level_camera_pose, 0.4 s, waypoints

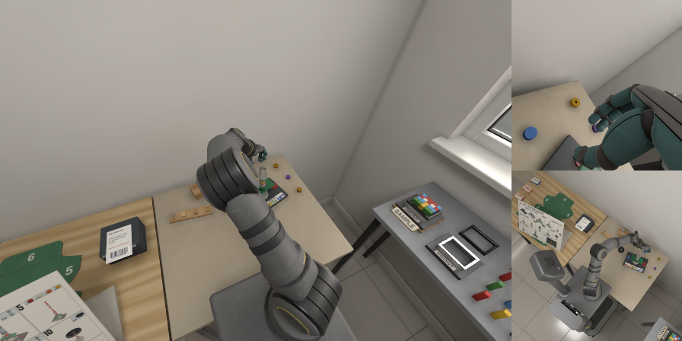R 2 605 596, 1 100 3, 73 -3 69, 31, tips 13 18 105, 17 61 105, 3 61 105. Base. Camera 749, 0 74 67, 100 0 0
R501651399501600503573497569031t500500500i500500500m500500500 B500500500

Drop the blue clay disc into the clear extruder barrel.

R496676410500600504567497574031
